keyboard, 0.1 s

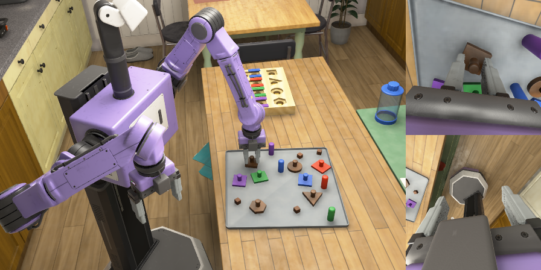R -163 742 677, 0 100 0, -77 0 -63, 94. L 100 1052 1165, 0 100 0, 100 0 1, 31. Base. Camera 1082, -5 62 78, 100 8 0

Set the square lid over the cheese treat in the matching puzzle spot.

L> f1 x31
